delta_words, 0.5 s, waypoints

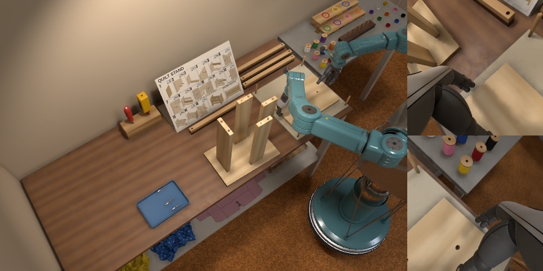R 580 1487 1186, -47 82 -33, 68 57 47, 96, tips 16 -12 123, 21 106 124, 4 106 126. L 385 1486 1052, 47 82 32, 67 -57 47, 96, tips 15 12 123, 21 -106 124, 4 -107 125. Base. Camera 2397, -2 86 51, 100 2 0

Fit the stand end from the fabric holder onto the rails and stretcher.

R left 4 down 29 near 2 tipaway 0t500500500i499499500m500500500 L right 4 down 29 away 3 tipaway 0t500500500i500499500m500501501 B500500500
